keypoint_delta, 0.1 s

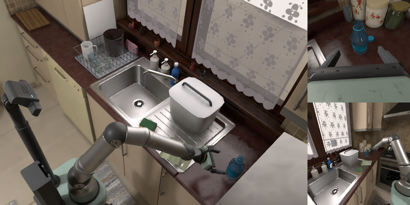R 392 1223 698, 85 52 9, 10 0 -99, 110. Camera 1363, 3 75 66, 100 -4 0

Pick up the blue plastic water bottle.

R515511501
